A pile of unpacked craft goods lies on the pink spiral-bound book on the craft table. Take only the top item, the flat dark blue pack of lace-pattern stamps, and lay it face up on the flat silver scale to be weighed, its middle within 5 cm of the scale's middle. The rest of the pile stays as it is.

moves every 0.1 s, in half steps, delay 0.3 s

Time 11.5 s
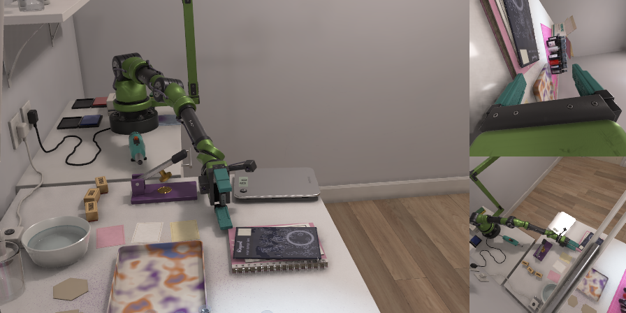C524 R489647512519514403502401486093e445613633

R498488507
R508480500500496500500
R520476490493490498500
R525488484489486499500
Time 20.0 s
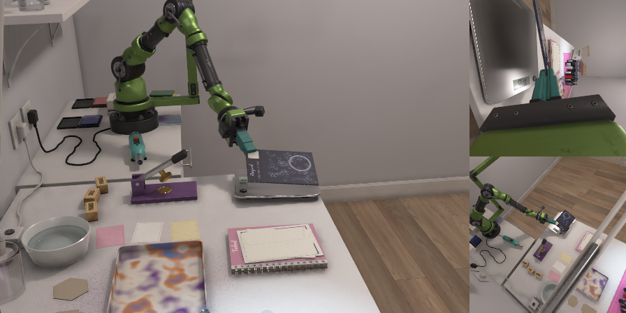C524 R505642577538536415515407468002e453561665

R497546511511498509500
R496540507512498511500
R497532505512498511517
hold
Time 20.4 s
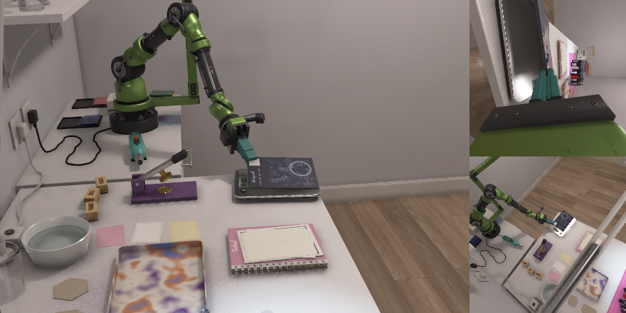C524 R506650581538537416513407465004e456564665

hold
hold
hold
hold
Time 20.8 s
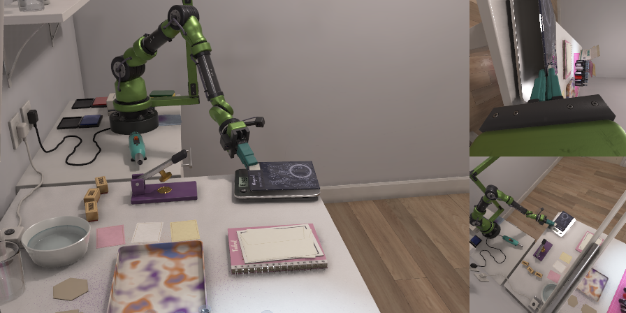C524 R506653582539540417514408462006e456566664

hold
hold
hold
R499502498510500505500
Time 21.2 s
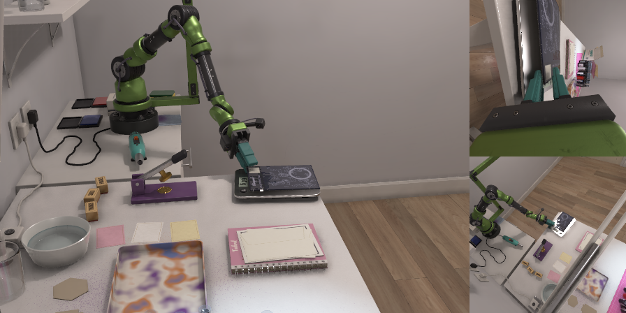C524 R505655582538543418518410460022e456566664

R498502501522500510500
R495502506524500512500
R494500514519500509500
R491496526512500505500e489480512
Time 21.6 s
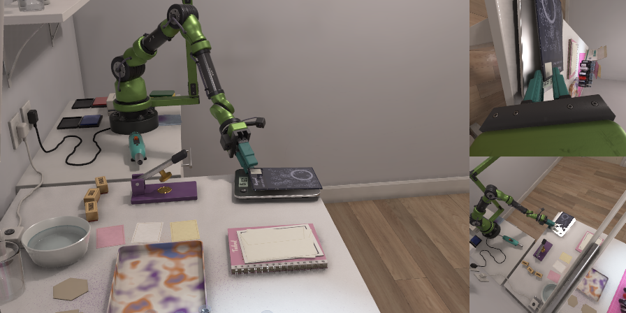C524 R505655582536549421520413456022e456565664

R485488534505500503540e480474510
R482470539500500500540e472462517
R482448539498500499540e461454524
R485428534496502499540e452448529
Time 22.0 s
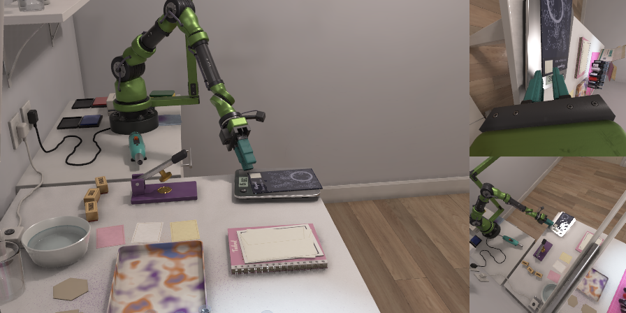C524 R503654586533560427525420445022e453561666

R489422526496500499540e451452531
R492440515498500499540
R497464509500500500538
R499484502
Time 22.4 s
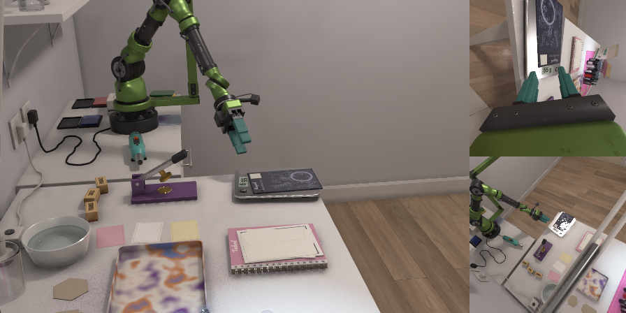C524 R500642594533558426524419447049e445551671

R500494500
hold
R500500500
hold
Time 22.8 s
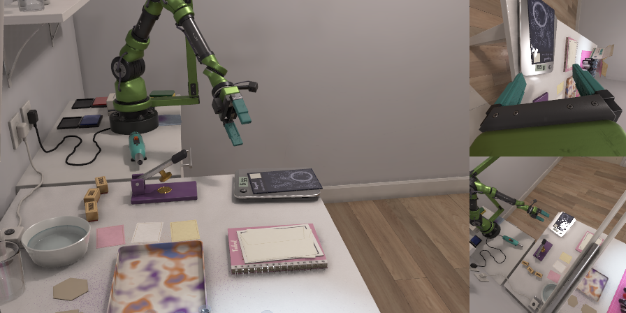C524 R499635596534558426524418447094e440546675

hold
hold
hold
hold
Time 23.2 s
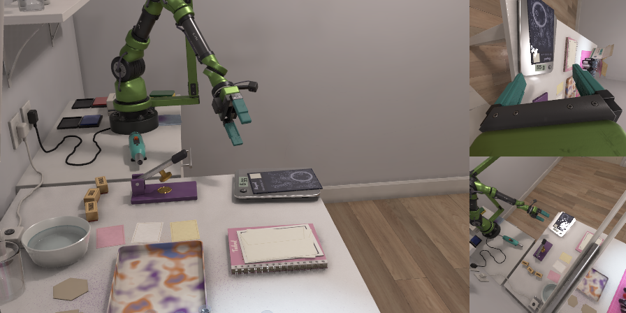C524 R499635596534558426524418447094e440546675

hold
hold
hold
hold
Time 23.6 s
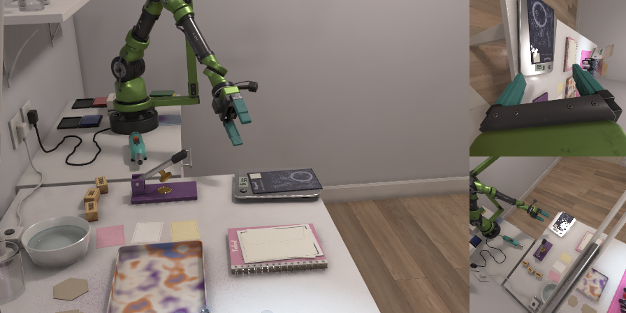C524 R499635596534558426524418447094e440546675

done
